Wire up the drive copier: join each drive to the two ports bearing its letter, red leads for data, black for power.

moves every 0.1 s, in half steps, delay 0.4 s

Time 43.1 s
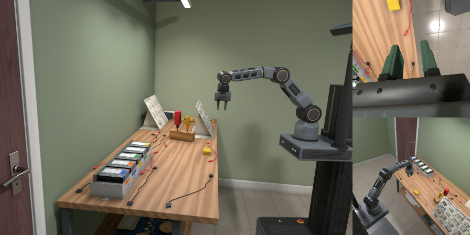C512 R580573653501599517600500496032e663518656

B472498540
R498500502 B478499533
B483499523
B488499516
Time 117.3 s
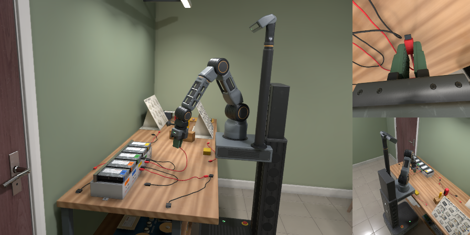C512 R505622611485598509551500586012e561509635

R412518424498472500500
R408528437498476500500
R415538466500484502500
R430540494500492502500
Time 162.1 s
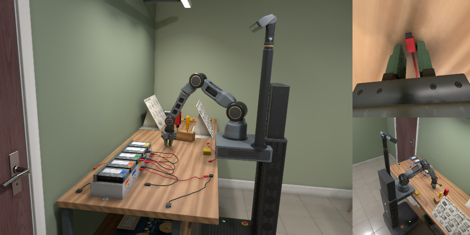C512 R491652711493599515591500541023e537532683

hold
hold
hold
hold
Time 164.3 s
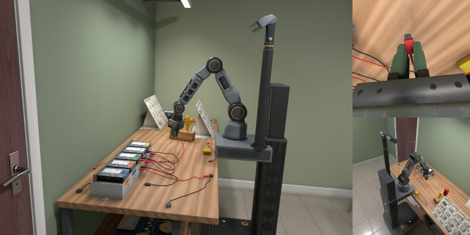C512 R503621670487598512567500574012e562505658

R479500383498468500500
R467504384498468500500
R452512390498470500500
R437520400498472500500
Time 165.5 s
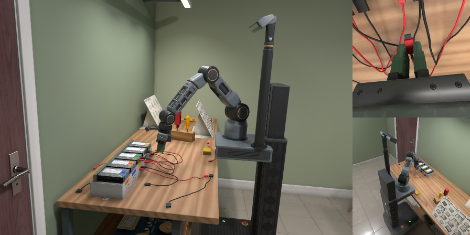C512 R480629608483598502513500599012e544523632

R496500502
hold
hold
hold
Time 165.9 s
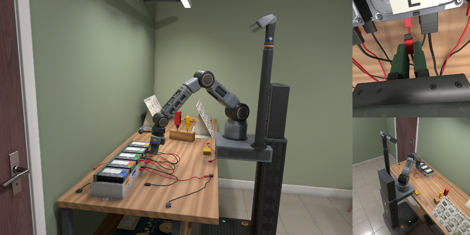C512 R473631609482598502512500599012e541526632

R496500500500500498500
R490500501
R486500502500500498500
R486500502
R486500502
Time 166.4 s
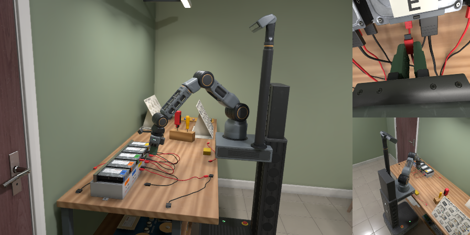C512 R473631609483599502512500599012e541527632

R488500503
R490500501
R490500501
R488500503
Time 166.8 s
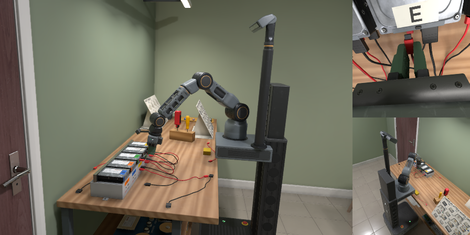C512 R469631609484599502512500599012e539529633

R486500502
R488500501
R490500501
hold
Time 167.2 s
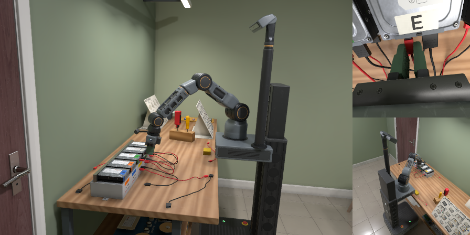C512 R468631610484599502512500599012e538530633

hold
R488500501
R484500502
hold
hold
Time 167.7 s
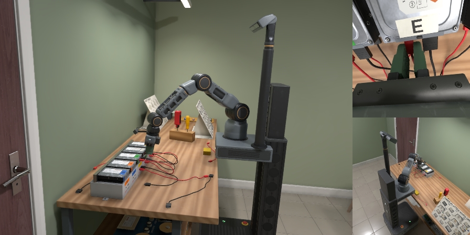C512 R467631610485599502512500599012e538531633

R492502501
R496502500
R500500500
R504500498
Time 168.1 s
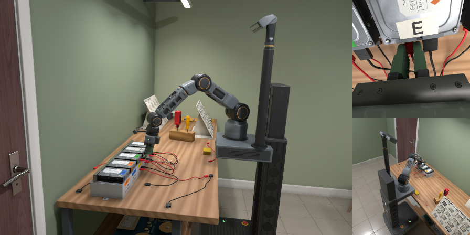C512 R467631610485599502512500599012e537531633

hold
R504500500
hold
R504500498
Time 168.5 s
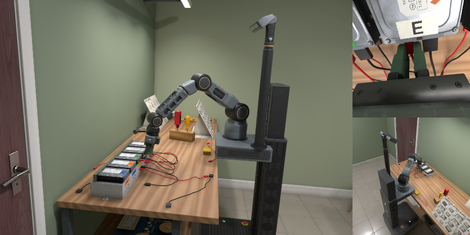C512 R467631610484599502512500599012e538530633

R504500498500500498510
R504500498500498498505
hold
R504500498500500500500
hold
R500500502
R500498502
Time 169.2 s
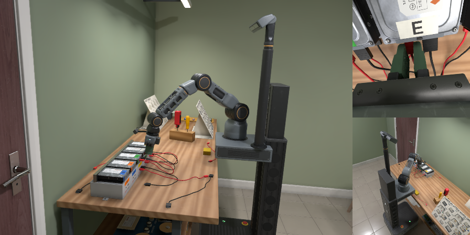C512 R467631610484599502511500599012e538530633

R502488500
R506474499500498500511
R518458498500486500500
R531448493500472500500
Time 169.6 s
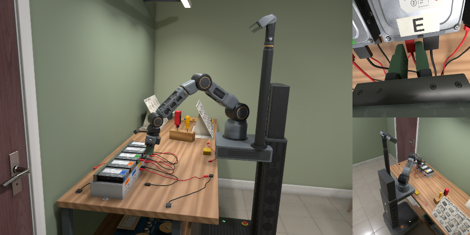C512 R467631609484599502511500599017e538530633

R550458488500450500500
R562476483500432500500
R563492479500426500500
R559504478500424498500
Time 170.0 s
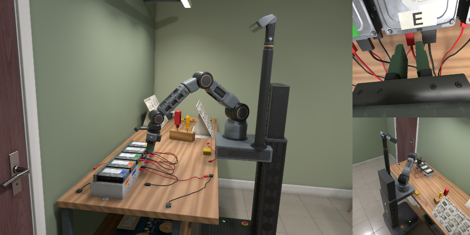C512 R470624609483599501504500600027e543524634

R557510478500422498500
R553512480500422500500
R550512482500422500500
R550512482500420500500
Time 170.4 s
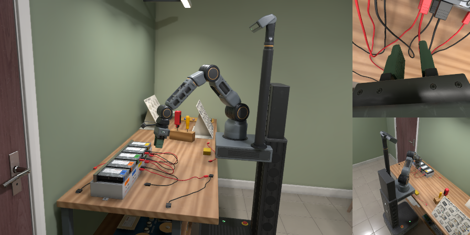C512 R483620605485599493456500590028e551516635

R550512484498420500500
R548510485498422498500
R546510485500420498500
R546510483500420500500
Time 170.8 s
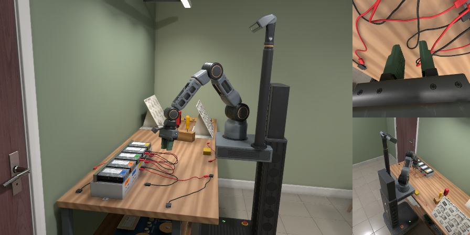C512 R495622601491599486413499549028e554514634

R546510483500422500500
R548510485500422500500
R548512487500422500500
R546510487498422500500
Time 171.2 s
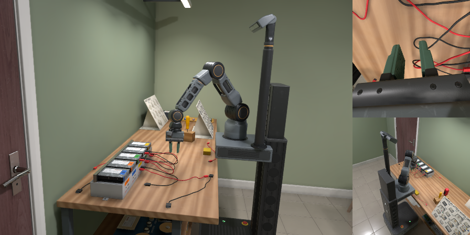C512 R505625597502599483400500491028e555513633

R548510485498420498500
R548512485500422500500
R550512486500422500500
R550512486500422500500
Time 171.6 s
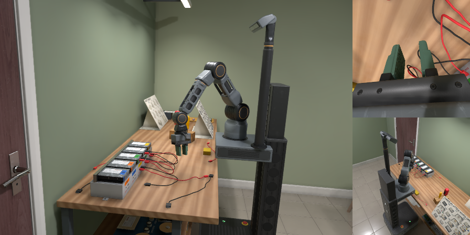C512 R516627594510599487422500437028e557514630

R552512486500422500500
R554514484500422498500
R556518482500424498500
R556524482500426500500
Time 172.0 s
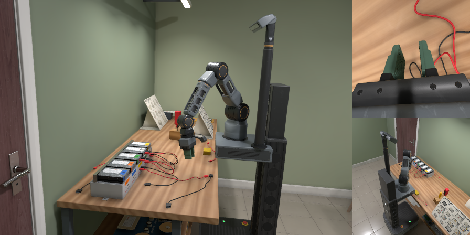C512 R526630591516599495472500404028e560514625

R548534485500436500500
R533542490500450498500
R517538496498472500500
R504528498498492500500
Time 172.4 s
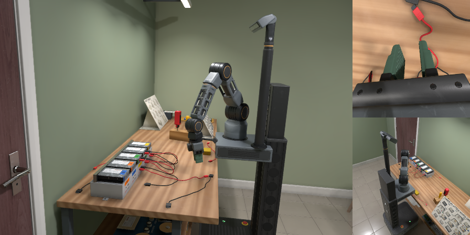C512 R539633587516598506530500405028e564515619

R500516500
hold
R500500500
hold
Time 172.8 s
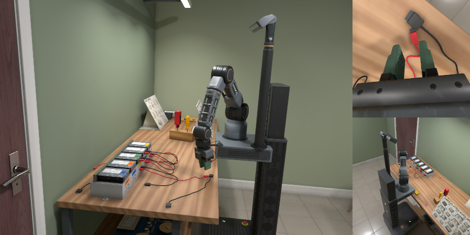C512 R545642585514598510558500419028e564519613

R500500500500500500495
R498504498500498502500
R498510496498496504500
R497520494495492507500
R495530491493488511500
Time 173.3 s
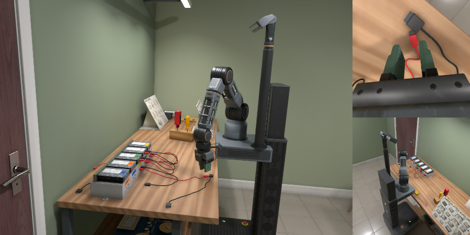C512 R545643585514598510558500418028e564520613

R495534491493490509500
R496534496495494506500
R498524498
R500514500498500502500
